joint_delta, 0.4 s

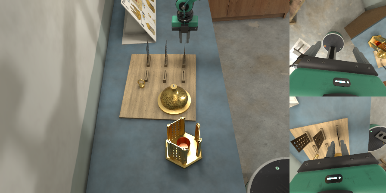R joints 35 120 -99 89 -47 38 -98, 93 -816 163, 1 0 -100, -68 73 -1, 20. L joints 107 16 -94 102 -74 88 -95, 500 -27 400, 0 0 -100, 0 -100 0, 110. Torso joints 806. Base. Camera 788 -156 1026, -33 -50 -80, -75 65 -10

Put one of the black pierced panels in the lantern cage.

R509474473486506478494500 B500500500
